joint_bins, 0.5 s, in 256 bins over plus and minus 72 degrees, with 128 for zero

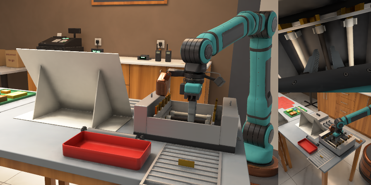R joints -4 10 96 0 74 64, 750 43 37, -1 0 -100, 87 49 0, 30. Camera 1440 533 296, -65 -73 -21, -75 67 3

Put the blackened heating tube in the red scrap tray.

128 128 129 128 126 128 55
